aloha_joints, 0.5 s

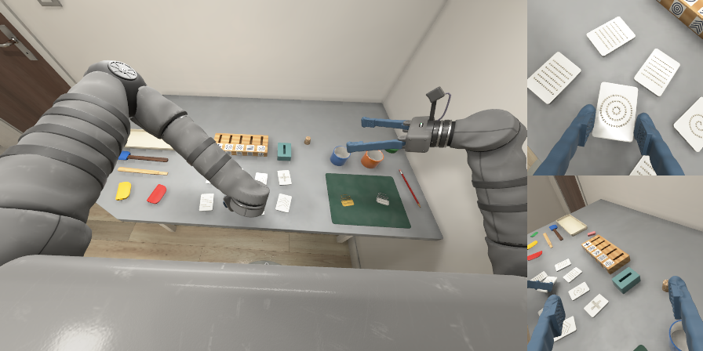R joints 6 49 9 118 -109 84 -57, 496 -264 260, 44 76 -47, 84 -54 -7, 124. L joints 91 12 -130 128 -161 107 128, 381 118 47, 42 30 -86, 59 -81 0, 48. Camera 89 3 653, 54 2 -84, 4 -100 0
[1.591, 0.206, -2.262, 2.228, -2.803, 1.872, 2.231, 0.39, 0.110, 0.848, 0.159, 2.064, -1.903, 1.473, -0.995, 1.00]

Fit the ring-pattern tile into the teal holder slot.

[1.572, 0.435, -2.015, 2.166, -2.586, 1.662, 2.133, 0.31, 0.110, 0.848, 0.160, 2.064, -1.903, 1.473, -0.995, 1.00]
